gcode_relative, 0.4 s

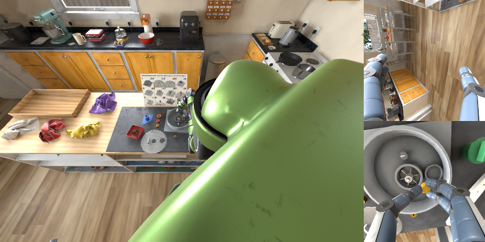R 426 -559 116, -4 -3 -100, -86 -51 5, 5, tips 0 -12 144, 12 11 146, -12 10 146. L 408 408 266, 71 41 -57, -49 -28 -82, 126, tips 0 75 145, 12 -74 147, -12 -74 147. Base. Head -54 56. Camera 75 -59 922, 33 -45 -83, -81 -59 0

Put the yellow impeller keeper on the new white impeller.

T1 G91 G1 X19.5 Y10.2 Z-16.8 A0.1 B-0.1 C0.7 S0.0
